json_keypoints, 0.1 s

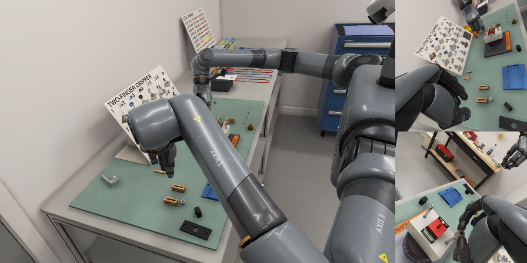R 590 -83 145, -2 5 -100, -40 91 5, 2, tips 17 32 107, 25 56 108, 6 45 63, -14 43 57. L 482 319 252, 0 0 -100, -70 71 0, 12, tips 17 -32 123, 25 -62 125, 6 -61 124, -13 -40 66. Base. Camera 166 668 660, 45 -70 -55, -87 -48 -9
{"right": {"points": [592.4, -88.3, 264.8, 594.1, -92.7, 144.4, 585.4, -72.8, 145.5], "thumb": [17.0, 32.4, 107.0], "index": [24.8, 56.5, 108.5], "middle": [5.6, 44.8, 63.2], "ring": [-13.5, 42.6, 56.9]}, "left": {"points": [481.7, 318.5, 372.3, 470.4, 330.2, 252.3, 493.2, 307.0, 252.3], "thumb": [16.8, -32.4, 123.2], "index": [24.8, -61.7, 124.6], "middle": [5.6, -61.1, 124.2], "ring": [-13.1, -40.3, 66.5]}, "base": [0.0, 0.0, 0.000]}

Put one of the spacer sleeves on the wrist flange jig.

{"right": {"points": [592.5, -88.2, 258.7, 594.1, -92.0, 138.3, 585.8, -73.3, 139.3], "thumb": [18.3, 37.9, 104.8], "index": [24.8, 50.6, 105.4], "middle": [5.6, 44.8, 63.1], "ring": [-13.4, 42.2, 57.2]}, "left": {"points": [481.7, 318.4, 372.3, 470.5, 330.1, 252.3, 493.2, 307.0, 252.3], "thumb": [16.9, -32.2, 123.2], "index": [24.6, -61.1, 124.6], "middle": [5.6, -60.5, 124.1], "ring": [-13.2, -40.2, 66.1]}}
